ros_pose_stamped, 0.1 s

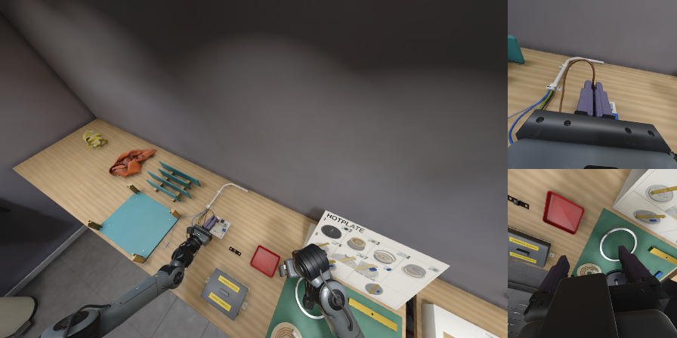R 274 -167 212, 0 0 -100, 0 -100 0, 94. L 554 147 75, 78 -58 -24, -60 -80 0, 7. Base. Camera 232 -11 917, 58 -8 -81, -14 -99 0
right_pose: {position: {x: 0.2738, y: -0.1672, z: 0.2118}, orientation: {x: 1.000, y: 0.000, z: 0.000, w: 0.000}}
right_gripper: {position: 0.0940}
left_pose: {position: {x: 0.5542, y: 0.1471, z: 0.0754}, orientation: {x: 0.748, y: -0.247, z: 0.585, w: 0.193}}
left_gripper: {position: 0.0071}
base: {forward: 0.0000, left: 0.0000, turn_left: 0.000}

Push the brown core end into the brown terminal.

right_pose: {position: {x: 0.2740, y: -0.1671, z: 0.2117}, orientation: {x: 1.000, y: 0.000, z: 0.000, w: 0.000}}
left_pose: {position: {x: 0.5579, y: 0.1456, z: 0.0679}, orientation: {x: 0.737, y: -0.243, z: 0.599, w: 0.196}}
left_gripper: {position: 0.0004}
base: {forward: -0.0001, left: -0.0001, turn_left: 0.000}
